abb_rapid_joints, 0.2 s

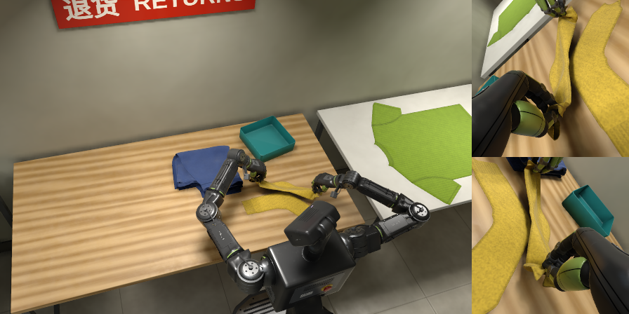R joints 50 87 -45 131 82 -56 16, 396 -282 84, 5 3 -100, 87 50 6, 0, tips 14 52 120, 20 56 125, 3 56 125, -12 51 122, -28 53 110. L joints 81 13 -68 62 102 -76 -49, 546 -36 85, 0 -5 -100, 7 100 -5, 0, tips 17 -46 121, 21 -59 125, 4 -55 123, -12 -53 121, -28 -55 110. Torso joints 297. Base. Camera -495 586 1673, 58 -28 -77, -35 -94 8
T_ROB_R: MoveAbsJ [50.4,86.7,-44.9,130.5,81.5,-56.4,15.7], vmax, fine, tool0;
T_ROB_R: g_MoveTo 0.0;
T_ROB_R: Set_thumb [13.7,52.0,119.6];
T_ROB_R: Set_index [19.9,55.7,124.9];
T_ROB_R: Set_middle [3.2,56.2,124.8];
T_ROB_R: Set_ring [-12.5,51.4,121.8];
T_ROB_R: Set_little [-27.7,53.3,109.6];
T_ROB_L: MoveAbsJ [81.4,12.6,-68.4,61.8,102.3,-75.6,-48.9], vmax, fine, tool0;
T_ROB_L: g_MoveTo 0.0;
T_ROB_L: Set_thumb [16.7,-46.0,121.1];
T_ROB_L: Set_index [21.1,-59.1,125.4];
T_ROB_L: Set_middle [4.4,-55.2,123.2];
T_ROB_L: Set_ring [-12.5,-53.3,121.4];
T_ROB_L: Set_little [-27.8,-55.3,109.6];
Set_torso [297.2];
Set_base [0.0,0.0,0.0];

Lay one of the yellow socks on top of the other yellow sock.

T_ROB_R: MoveAbsJ [50.4,85.7,-45.1,129.3,81.4,-56.8,15.1], vmax, fine, tool0;
T_ROB_R: Set_thumb [18.4,69.0,110.3];
T_ROB_R: Set_index [19.7,40.6,118.5];
T_ROB_R: Set_middle [4.2,48.7,121.5];
T_ROB_R: Set_ring [-12.5,51.7,121.7];
T_ROB_R: Set_little [-27.6,53.3,109.6];
T_ROB_L: MoveAbsJ [81.4,11.6,-68.4,59.5,102.4,-75.9,-50.1], vmax, fine, tool0;
T_ROB_L: g_MoveTo 0.6;
T_ROB_L: Set_thumb [18.7,-67.5,109.4];
T_ROB_L: Set_index [19.9,-41.1,118.1];
T_ROB_L: Set_middle [4.7,-51.4,121.6];
T_ROB_L: Set_ring [-12.5,-53.2,121.4];
T_ROB_L: Set_little [-27.8,-55.2,109.6];
Set_base [-44.7,6.3,1.3];
